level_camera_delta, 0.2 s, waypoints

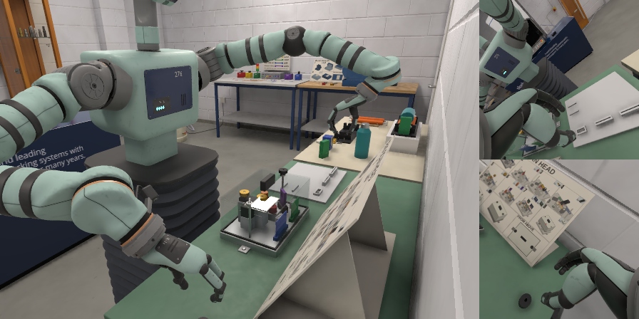R -70 357 372, 13 97 19, 93 -4 -37, 43, tips 12 11 104, 20 67 105, 6 67 105. L 319 256 920, 0 100 0, 98 0 -21, 35, tips 13 -15 104, 20 -63 106, 6 -63 105. Base. Camera 469, -1 36 93, 100 2 0

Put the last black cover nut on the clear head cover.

R499510507493496504501t500500500i500500500m500500500 L500500500500500500499t500500500i500500500m500500500 B500500500
